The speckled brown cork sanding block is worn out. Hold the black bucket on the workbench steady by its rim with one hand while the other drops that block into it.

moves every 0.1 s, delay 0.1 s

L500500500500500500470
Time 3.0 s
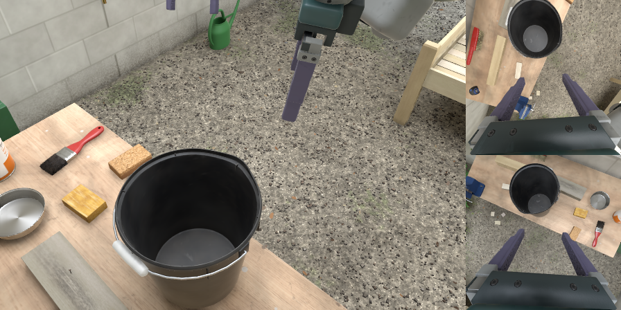C548 R484592425493590458408511538080e516565490 L522581350491599513522489597080e579537330

R497502501500501500500 L498500499500500501500
R493504502499502501500 L495499497500499503500
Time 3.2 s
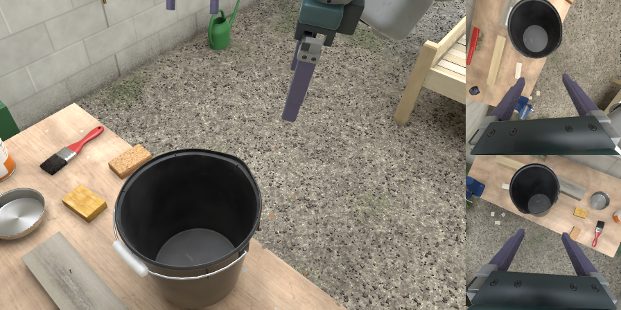C548 R484592425493590458408511538080e516565490 L522581350491599513522489597080e579537330

R485510505497504503500 L488497493500498506500
R475517509496507505500 L481496489501497511500
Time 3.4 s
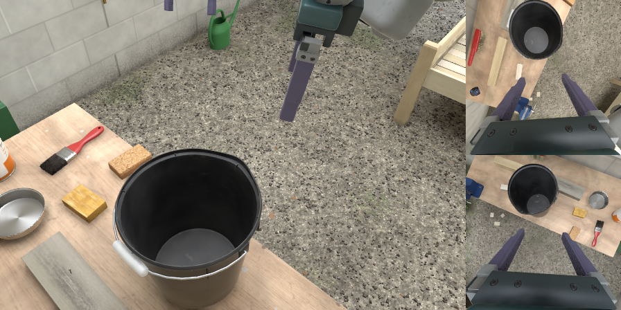C548 R481594426491589456409510540080e517566491 L520580349488598513521490597069e579537329

R467523513495511507500 L474494485501496515500
R461527515494513508500 L470493482501495517500
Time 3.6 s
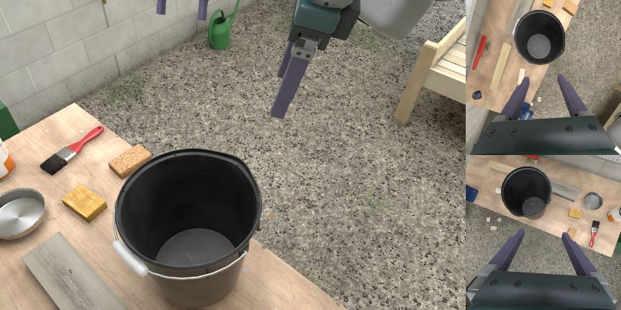C548 R475598428484587454411508546080e521569490 L515579346478597514519491598051e581538328

R458530516493514509500 L467492481500494518500
R457531517493514510500 L467492480501494519500
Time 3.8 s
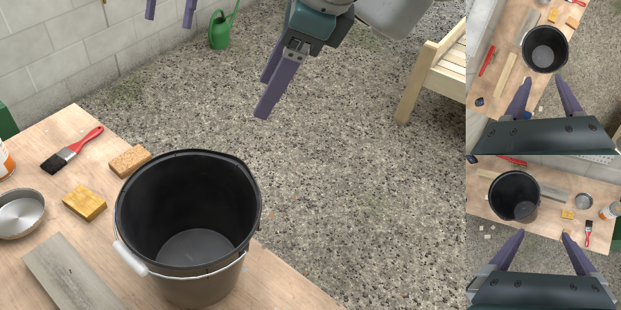C548 R467604432475584452416505553080e525573490 L509578342466593513516492598050e582538328

R458531517493515510500 L467492480501494519500
R459531518493515510500 L467491480501494520500
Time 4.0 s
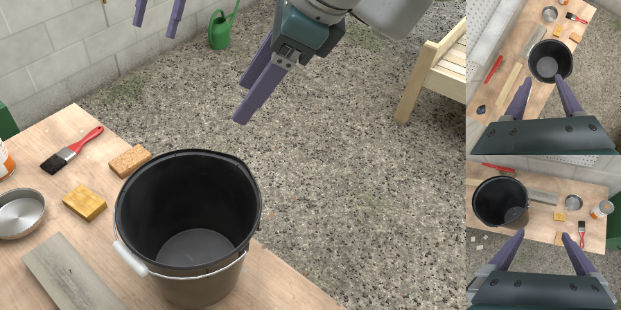C548 R458610435465580451421503561080e528577488 L502576339454588512513493599050e583540327

R460531518493515510500 L467491480501494519500
R460531518493516510500 L467491480500494519500
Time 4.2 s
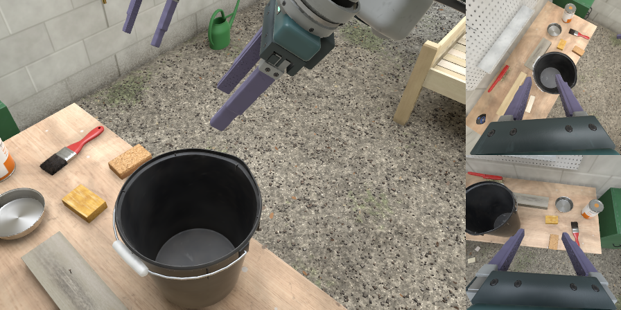C548 R450617439455575451427502569080e530580485 L495574335442581511510494599050e583542327

R464529517494515509500 L469491482500495518500
R468526515495513508500 L473491484500495517500
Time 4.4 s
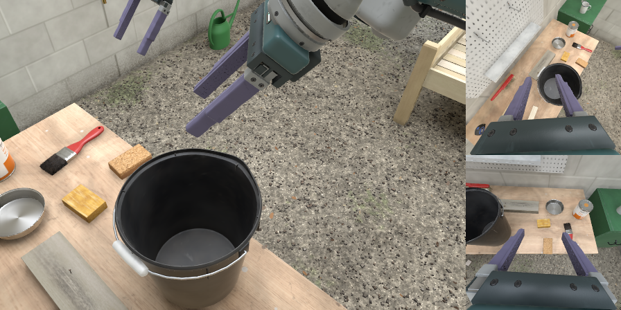C548 R443623442446569452434501575080e530584482 L489573331432573509507495600050e583544327

R475520512496510507500 L479493486501496513500
R483513508497507505500 L486496491501497509500
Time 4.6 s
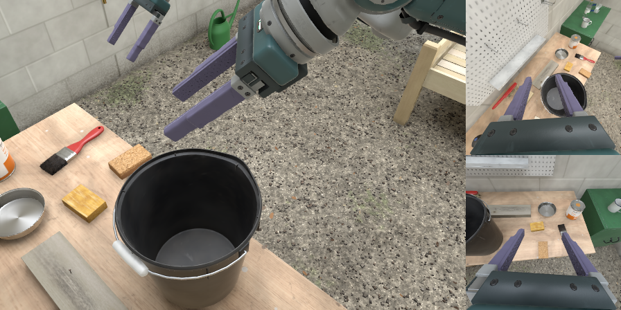C548 R438627445440565454440500580080e529586479 L484571328426566507505495600050e583546327

R491506505498504503500 L492498495500499505500
R496503502
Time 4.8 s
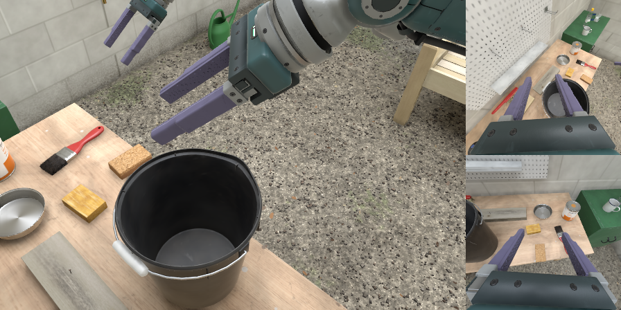C548 R436629446437563455442500582080e529586477 L483571327423563507504495600050e583546328

hold
hold
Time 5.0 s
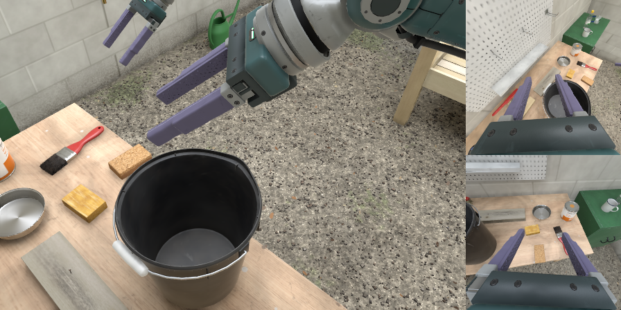C548 R435629446436563455443500582080e529587477 L482571327423563506504495600050e583546328

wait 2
R500502500 L500502500
R500506500e500507500 L500506500e500507500
